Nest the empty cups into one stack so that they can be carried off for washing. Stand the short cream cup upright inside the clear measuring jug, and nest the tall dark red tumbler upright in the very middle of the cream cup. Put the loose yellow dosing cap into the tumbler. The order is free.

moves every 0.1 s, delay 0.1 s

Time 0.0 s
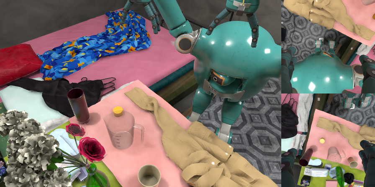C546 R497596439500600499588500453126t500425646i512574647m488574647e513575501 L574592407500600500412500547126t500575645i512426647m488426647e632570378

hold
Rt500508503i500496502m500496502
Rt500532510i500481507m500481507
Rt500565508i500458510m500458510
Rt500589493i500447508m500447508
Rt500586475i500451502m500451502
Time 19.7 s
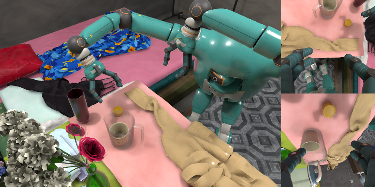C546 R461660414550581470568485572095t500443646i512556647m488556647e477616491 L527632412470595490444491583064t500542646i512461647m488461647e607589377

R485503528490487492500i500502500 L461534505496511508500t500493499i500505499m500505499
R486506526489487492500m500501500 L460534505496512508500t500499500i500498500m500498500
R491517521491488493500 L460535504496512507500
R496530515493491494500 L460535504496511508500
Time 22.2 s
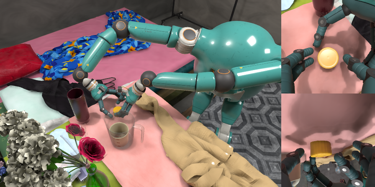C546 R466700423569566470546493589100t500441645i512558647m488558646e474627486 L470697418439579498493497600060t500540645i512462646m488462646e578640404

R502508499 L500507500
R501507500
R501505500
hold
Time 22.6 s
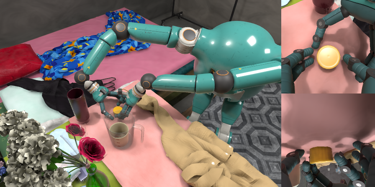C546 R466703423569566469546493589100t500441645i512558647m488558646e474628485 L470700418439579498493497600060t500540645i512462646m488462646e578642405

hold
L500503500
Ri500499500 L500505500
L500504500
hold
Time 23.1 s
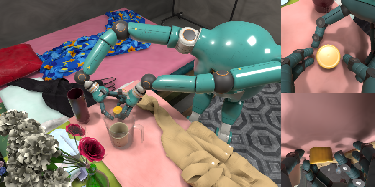C546 R466703423569566469546493589100t500441645i512559647m488558646e474628485 L470701418439579498493497600060t500540645i512462646m488462646e578642405

hold
Lt500496500i500504500m500504500
Rt500499501 Lt500495500i500505500m500505500
Lt500495500
Ri500498500 Lt500495500i500505500m500505500
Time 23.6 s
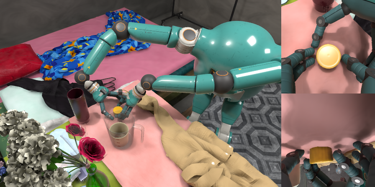C546 R466703423569566469546493589100t500441645i512559646m488558646e474628485 L470701418439579498493497600055t500537645i512465646m488464646e578643405

Lt500495500i500505500m500505500
Lt500495500i500505500m500505500
Ri500498501 Lt500495500i500505500m500505500
Lt500501500i500499500m500505500
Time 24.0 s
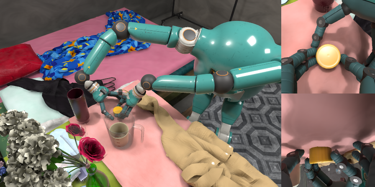C546 R466703423569566469546494589101t500441646i512558646m488558646e474628485 L470701418439579498493497600045t500532646i512469647m488470647e578643405

Lt500495499i500504499m500503499
Rt500500499 Lt500485496i500511498m500509498
Lt500476493i500517496m500515496
Lt500475492i500518495m500518495
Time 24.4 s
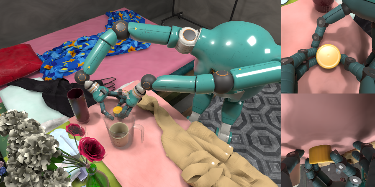C546 R466703423569566469546494589100t500441646i512558647m488558646e474628485 L470701418439579498493498600043t500530645i512470646m488471646e578643405

L499500500500500501500i500520495m500519495
L500499500500500503500t500476492
L501497499501500506500
L503495499502500510500
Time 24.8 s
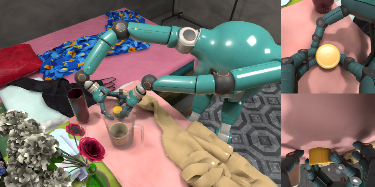C546 R467703423569566470546493589101t500441645i512558647m488558646e474628485 L470701418436577498493497600041t500529645i512470647m488472646e578642403

L504494498502500513500
L505493499502500514500
L505491500503500514500
Rt500499501 L504487501502500511500
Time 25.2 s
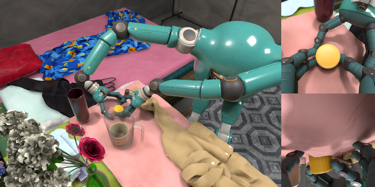C546 R467703423569566470546493589100t500441645i512558647m488558646e474628485 L471698417424565499494494600041t500529645i512470647m488472646e582638391

R500503500501500500500 L502483500501500507500
L500478501
R500503501t500496500i500501500 L500475501e502481497
Ri500503500 L500477500
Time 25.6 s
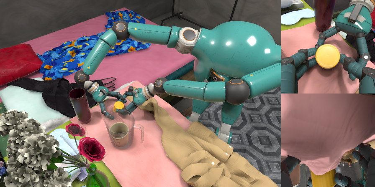C546 R466703423569566470546493589096t500443646i512555647m488558646e474628485 L472692418418557501495492600041t500529645i512470647m488471647e584637385

Rt500496499 L500482501
Ri500504499 L499488500
L500493499
Ri500505499
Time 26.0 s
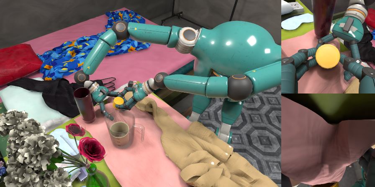C546 R466703423569566470546493589101t500439645i512555647m488558646e474628485 L472684418418557501495492600041t500529645i512470647m488471647e585631385

Rt500501500
Ri500504499
Ri500504500
Rt500502501i500503500
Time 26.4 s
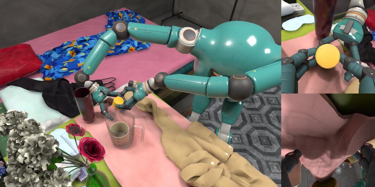C546 R466703423569566470546493589103t500439645i512558646m488558646e474628485 L472683418418557501495491600041t500529645i512470647m488471647e585631385

hold
R500503502t500503501
Ri500501500
hold
Rt500503500
Rt500504500i500500501
Ri500499500
hold
Rt500504501
L500500500501501501500
L500499499502501504500
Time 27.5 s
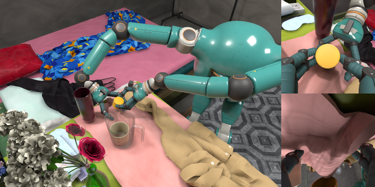C546 R466703423569566469546493589102t500440645i512559646m488558646e474628485 L473684418418557501495491600041t500529645i512470647m488471647e585631385

L501499499503502507500
Ri500499500 L502499499505503509500
L502499498506504511500
L502499498506505512500
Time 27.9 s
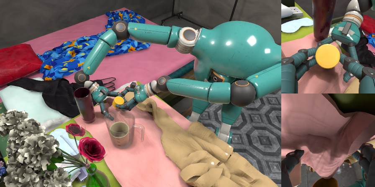C546 R466703423569566469546493589101t500440645i512559646m488558646e474628485 L473683418414551505498488599041t500529645i512470647m488471647e587636380

L503500498506505513500
L503500501506505513500e518557491
Rt500504501i500499501 L502500500506504512500e520572502
L501500498507504512500e520570511
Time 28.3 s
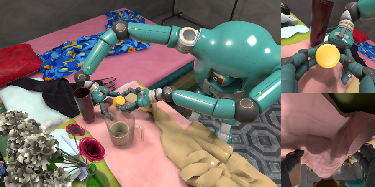C546 R466703423569566469546493589101t500440646i512558646m488558646e474628485 L474682417406532516509478597041t500529645i512470647m488471647e594654373

L501501496506504513500e518556514
L502501497506504513500e514540513
Rt500505500 L502501499505503510500
L501501499504502507500
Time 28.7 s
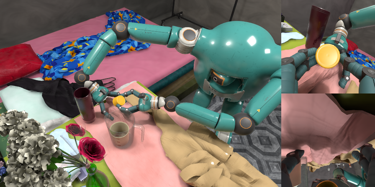C546 R466703423569566469546493589101t500441646i512558647m488558646e474628485 L475682416404513523519472594041t500529645i512470647m488471647e601677378

L500501500502502505500
hold
Rt500503500 L500501500
hold
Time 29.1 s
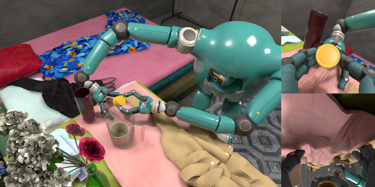C546 R466703423569566470546493589099t500442645i512558647m488558646e474628485 L475682416404505526524470593041t500529645i512470647m488471647e603681380

Ri500499500
R499499503500501500500t500505500i500496500m500495500 L499496500
R497491506499504500500t500504500 L499487500501499500500e499500501
R492480509498508499500i500496500 L500474500501499499500e498499502
R487470511497511499500t500506501i500495501m500494501 L501462501502499499500e496496502
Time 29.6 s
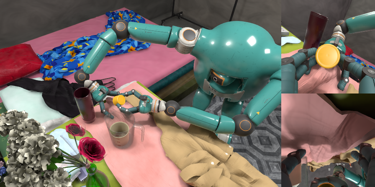C546 R466702424568566468548494588093t500445645i512555647m488555646e474627487 L475680416403504526523470592041t500529645i512470647m488471647e603681380

R483467512496514499500t500515501i500488501m500488501 L500453498502498499500e493489499
R481468513496516499500t500500501i500498500m500497500 L498450493502498499500e491481494
R480471513496517499500t500495499i500502499m500503499 L495449487502498499500
R479472512496517499500t500491499 L493452479503497499500
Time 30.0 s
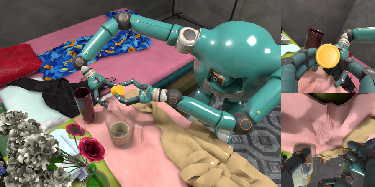C546 R459688429561563451564497577075t500454646i512547648m488546647e478621498 L475661415403506524521467592041t500529645i512470647m488471647e600676379

R479472512496517499500t500496499m500505500 L491456473504497498500
R479472512495517498500 L490459469504497498500
R480473512495517498500i500501500 L490461467503496498500
R480473511496517499500 L490464468503496498500
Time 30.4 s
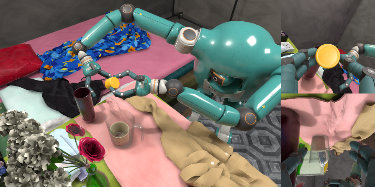C546 R450676433547558434581500558090t500446645i512552647m488553647e483617508 L471642404402507520516462591041t500529645i512470647m488471647e596661373

R480472511496517499500 L491470473503497499500
R480472510496517499500e513496520 L494478482
R480476506496517499500 L497488489501499500500
R482480498495517498500 L499495495
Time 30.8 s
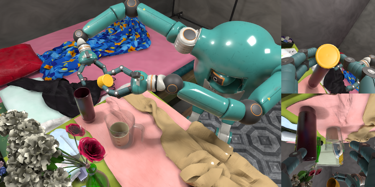C546 R441664438530553420593502536090t500446645i512553647m488553647e488613516 L467629393402508517512458590041t500529645i512470647m488471647e594648371

R485487486496517498500
R487494475496516499500
R490499472497513500500
R494502476498509500500
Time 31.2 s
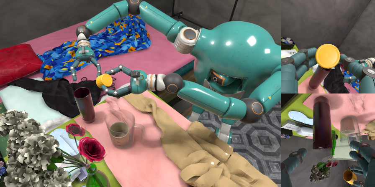C546 R433657433510547412599501512090t500446645i512553647m488553647e491612520 L467627391402508516511458590041t500529645i512470647m488471647e594647371

R497502485499505500500
hold
hold
hold
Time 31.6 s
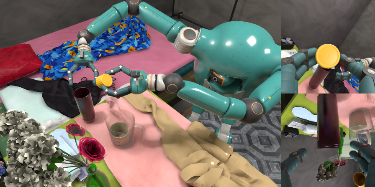C546 R431658426502545411600501503090t500446645i512553647m488553647e490612518 L467628392402508516511458590041t500529645i512470647m488471647e594647371

R501504492
R502509484
R503512478
R502513477
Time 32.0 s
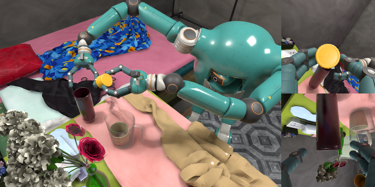C546 R432660423502545411600501503090t500446645i512553647m488553647e488613517 L467628392402508516511458590041t500529645i512470647m488471647e594647371

R502512479
R501509483
R500505490
hold
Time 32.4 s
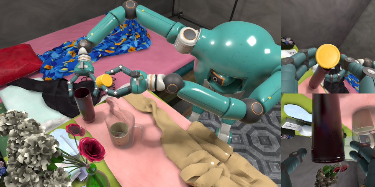C546 R432664414502545411600501503090t500446645i512553647m488553647e485615512 L467628392402508516511458590041t500529645i512470647m488471647e594647371

hold
hold
Rt500506500i500495500m500495500
hold
Ri500495500
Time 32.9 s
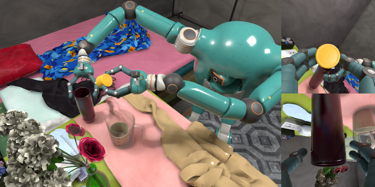C546 R432665413502545411600501503086t500449645i512551647m488551647e485615511 L467628392402508516511458590041t500529645i512470647m488471647e594647371

Ri500495500m500495500
Ri500495500m500495500
Rt500501500i500495500m500495500
Rt500502500i500495500m500495500
Rt500503500i500495500m500495500
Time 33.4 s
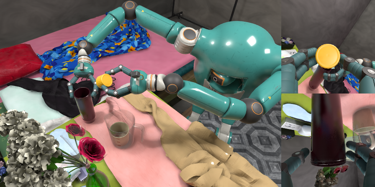C546 R432665413502545411600501503076t500452645i512544647m488545647e485615511 L467628392402508516511458590041t500529645i512470647m488471647e594647371

Rt500504500i500495500m500495500
Rt500504500i500495500m500495500
Rt500505500i500495500m500495500
Rt500501500i500499500m500495500
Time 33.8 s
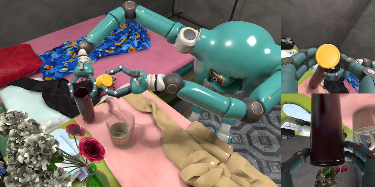C546 R432665413502545411600501503067t500456645i512540647m488540647e485615511 L467628392402508516511458590041t500529645i512470647m488471647e594647371

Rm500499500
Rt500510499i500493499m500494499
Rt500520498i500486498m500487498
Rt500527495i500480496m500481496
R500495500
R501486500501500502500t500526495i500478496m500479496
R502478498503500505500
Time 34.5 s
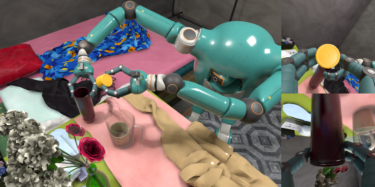C546 R432664413502545411600501503062t500459645i512538646m488537646e485615511 L467628392402508516511458590041t500529645i512470647m488471647e594647371

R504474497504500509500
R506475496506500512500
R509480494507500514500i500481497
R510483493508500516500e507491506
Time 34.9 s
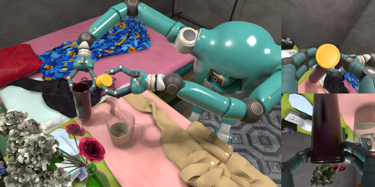C546 R433656412498550413599510503061t500459645i512536646m488537647e488611514 L467628392402508516511458590041t500529645i512470647m488471647e594647371

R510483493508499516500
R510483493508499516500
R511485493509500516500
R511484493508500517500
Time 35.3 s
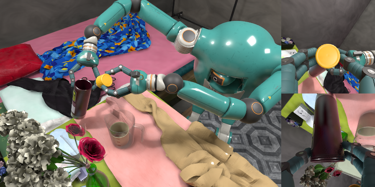C546 R437648409484559421594534507060t500459645i512535646m488537647e491607516 L467628392402508516511458590041t500529645i512470647m488471647e594647371

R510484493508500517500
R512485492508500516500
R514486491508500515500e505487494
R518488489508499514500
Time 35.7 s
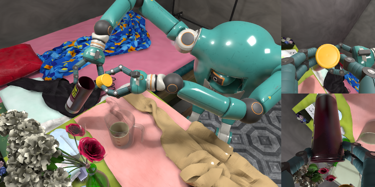C546 R442641406469563429583555512060t500459645i512535646m488537647e494599514 L467628392402508516511458590041t500529645i512470647m488471647e594647371

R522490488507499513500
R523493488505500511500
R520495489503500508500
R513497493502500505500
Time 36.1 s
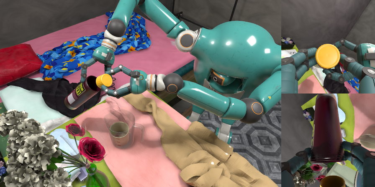C546 R450637401457563435571568519060t500459645i512535646m488538647e495595511 L467628392402508516511458590041t500529645i512470647m488471647e594647371

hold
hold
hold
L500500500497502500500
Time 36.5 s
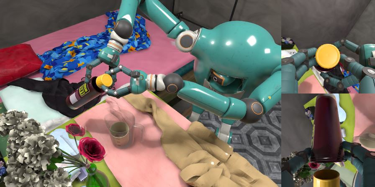C546 R454636399454562436568571520060t500459645i512535646m488538647e495595510 L467628392402508516511458590041t500529645i512470647m488471647e594647371

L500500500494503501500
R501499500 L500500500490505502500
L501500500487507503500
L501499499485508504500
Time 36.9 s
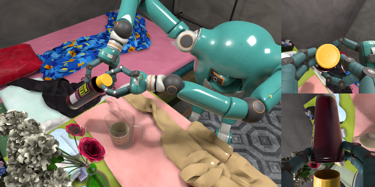C546 R454636399454562436568570520060t500459645i512535646m488538647e495595510 L467628392402508520516466593041t500529645i512470647m488471647e595644370

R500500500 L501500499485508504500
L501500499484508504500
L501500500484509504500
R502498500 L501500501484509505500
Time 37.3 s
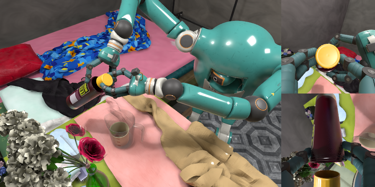C546 R454636399454562436568571520060t500459645i512535646m488538647e495595510 L468627392405508529528488595041t500529645i512470647m488471647e595642369

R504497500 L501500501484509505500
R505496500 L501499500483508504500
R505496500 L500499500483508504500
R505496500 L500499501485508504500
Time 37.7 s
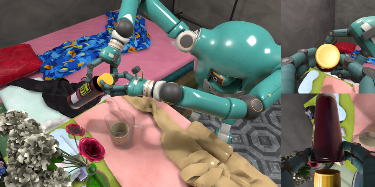C546 R455635399454562436568571520060t500459645i512535646m488538647e495594510 L468627392409510539540512591041t500529645i512470647m488471647e593643372

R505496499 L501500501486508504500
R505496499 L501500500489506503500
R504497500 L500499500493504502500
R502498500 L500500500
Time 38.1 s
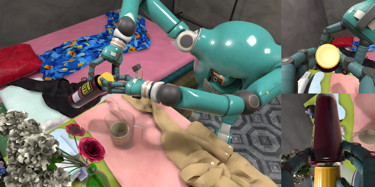C546 R457634399454562436568570520060t500459645i512535646m488538647e496594510 L468627392413514547549532581041t500529645i512470647m488471647e590641376

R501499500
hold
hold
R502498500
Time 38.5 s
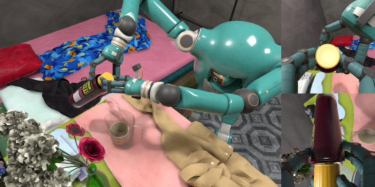C546 R458633399454562436568570520060t500459645i512535646m488538647e496594510 L468627392413514548550535579041t500529645i512470647m488471647e590640376

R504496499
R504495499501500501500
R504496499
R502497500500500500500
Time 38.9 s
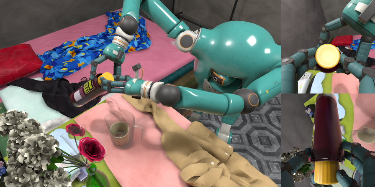C546 R459632399454562437568571520060t500459645i512535646m488538647e496593510 L468627392413514548550535580041t500529645i512470647m488471647e590640376

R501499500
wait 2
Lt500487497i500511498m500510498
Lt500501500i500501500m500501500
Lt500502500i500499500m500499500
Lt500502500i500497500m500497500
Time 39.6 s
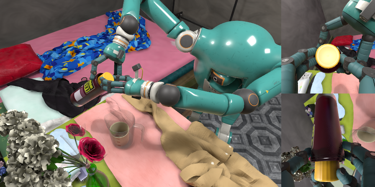C546 R460631399454562437568571520060t500459645i512535646m488538647e496593510 L468627392413514548550535580043t500530646i512470647m488471647e590640376

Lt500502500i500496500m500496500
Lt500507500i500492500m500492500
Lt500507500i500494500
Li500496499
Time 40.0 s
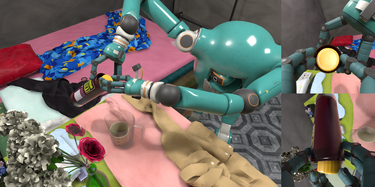C546 R460631399454562437568570520060t500459645i512535646m488538647e496593510 L468627392413514548550535580054t500536646i512464647m488465647e590640376

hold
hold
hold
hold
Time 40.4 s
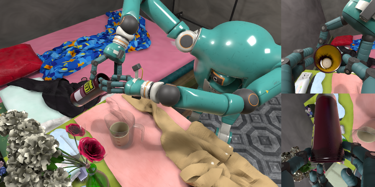C546 R460631399454562437568570520060t500459645i512535646m488538647e496593510 L468627392413514548550535580060t500539645i512462647m488462647e590640376

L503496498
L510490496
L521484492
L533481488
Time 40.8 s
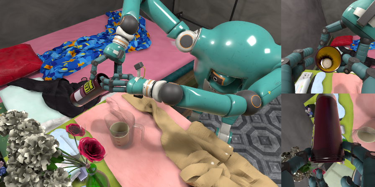C546 R459631399454562437568570520060t500459645i512535646m488538647e496593510 L471624391413514548550535580060t500539645i512462646m488462647e591640374

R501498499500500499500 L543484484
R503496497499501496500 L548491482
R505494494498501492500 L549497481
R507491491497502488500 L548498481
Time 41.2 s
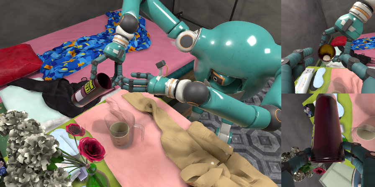C546 R460631398457564436571568519060t500459645i512535646m488538647e495594509 L490619384413514547549535580060t500539645i512462646m488462647e605643359

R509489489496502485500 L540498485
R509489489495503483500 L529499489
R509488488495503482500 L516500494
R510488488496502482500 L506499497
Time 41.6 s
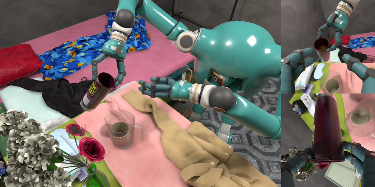C546 R465626393470568433586550512060t500459645i512535646m488538647e490599506 L505618378413514547549535580060t500539645i512462646m488462647e620647350

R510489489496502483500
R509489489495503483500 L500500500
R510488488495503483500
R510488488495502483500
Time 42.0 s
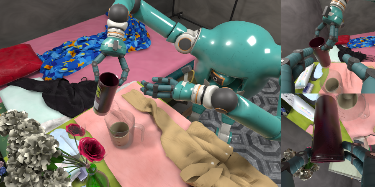C546 R469621388486569429596527507060t500459645i512535646m488538647e486602501 L506618378413514548550535580060t500539645i512462646m488462647e621647349

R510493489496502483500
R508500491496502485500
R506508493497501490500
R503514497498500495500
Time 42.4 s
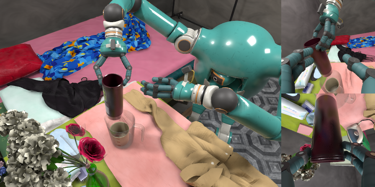C546 R473620383500567426600504503060t500459645i512535646m488538647e488599498 L506618378413514548550535580060t500539645i512462646m488462647e621647349

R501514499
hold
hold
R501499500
